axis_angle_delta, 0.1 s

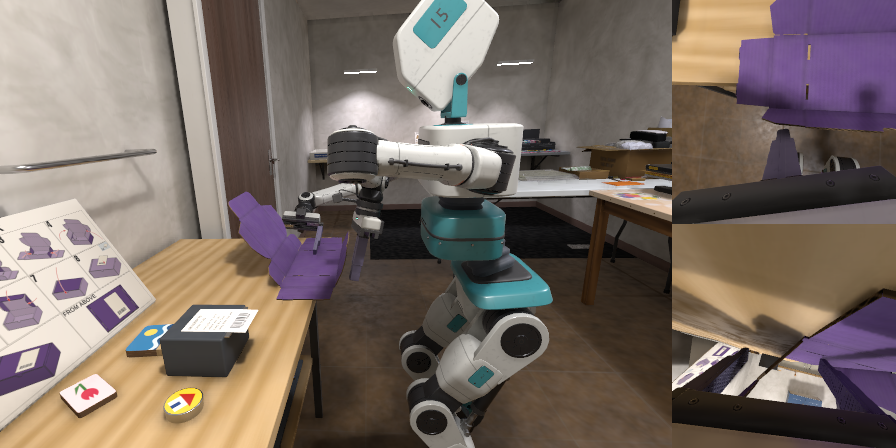R 539 -73 825, 4 92 -39, -99 -1 -10, 128. L 335 134 818, 22 14 -97, 21 -97 -9, 0. Base. Camera 295 1005 1206, 9 -96 -27, -100 -8 -4

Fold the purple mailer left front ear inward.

right position: -0.1 -0.3 -1.4; rotation: -0.67 -0.74 0.06 2.8; gripper: 12.8
left position: 1.1 0.3 0.7; rotation: 0.04 0.97 0.23 0.1; gripper: 0.0
base: 0.0 0.0 0.0
